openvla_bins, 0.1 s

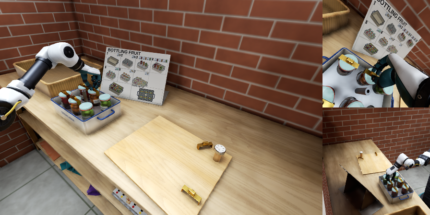R -351 -106 811, -4 83 56, 57 -44 69, 6, tips 15 35 124, 24 57 125, 5 57 125, -10 43 56, -22 41 51. Base. Camera 525, 4 -83 -56

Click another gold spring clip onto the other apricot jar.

127 129 130 128 128 128 0 128 128 128 128 128 128 128 128 128 128 128 128 128 128 128 128 128 128
